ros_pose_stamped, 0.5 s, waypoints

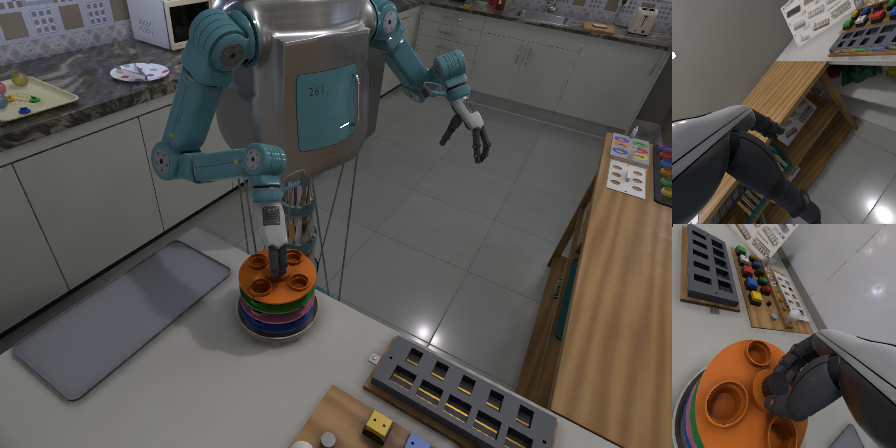R 310 -310 1001, 0 1 -100, 83 -55 0, 27, tips 15 25 124, 24 67 125, 6 67 124. L 359 283 1113, 0 0 -100, -100 0 0, 96, tips 15 12 123, 21 -106 124, 4 -106 125. Base. Camera 842 -706 1632, -54 58 -61, 69 72 8
right_pose: {position: {x: 0.3101, y: -0.3099, z: 1.0007}, orientation: {x: -0.881, y: -0.474, z: -0.002, w: 0.003}}
right_gripper: {position: 0.0272}
right_thumb: {thumb_x: 0.0147, thumb_y: 0.0246, thumb_z: 0.1240}
right_index: {index_x: 0.0236, index_y: 0.0669, index_z: 0.1253}
right_middle: {middle_x: 0.0065, middle_y: 0.0667, middle_z: 0.1241}
left_pose: {position: {x: 0.3594, y: 0.2827, z: 1.1132}, orientation: {x: -0.707, y: 0.707, z: 0.000, w: 0.000}}
left_gripper: {position: 0.0960}
left_thumb: {thumb_x: 0.0151, thumb_y: 0.0120, thumb_z: 0.1231}
left_index: {index_x: 0.0212, index_y: -0.1057, index_z: 0.1242}
left_middle: {middle_x: 0.0041, middle_y: -0.1062, middle_z: 0.1253}
base: {forward: 0.0000, left: 0.0000, turn_left: 0.000}

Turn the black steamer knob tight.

right_pose: {position: {x: 0.3115, y: -0.3092, z: 0.9996}, orientation: {x: -0.893, y: -0.451, z: 0.004, w: 0.002}}
right_gripper: {position: 0.0330}
right_thumb: {thumb_x: 0.0142, thumb_y: 0.0222, thumb_z: 0.1241}
right_index: {index_x: 0.0238, index_y: 0.0709, index_z: 0.1252}
right_middle: {middle_x: 0.0065, middle_y: 0.0689, middle_z: 0.1243}
left_pose: {position: {x: 0.3599, y: 0.2825, z: 1.1130}, orientation: {x: -0.707, y: 0.707, z: 0.000, w: 0.000}}
base: {forward: 0.0001, left: 0.0000, turn_left: 0.000}
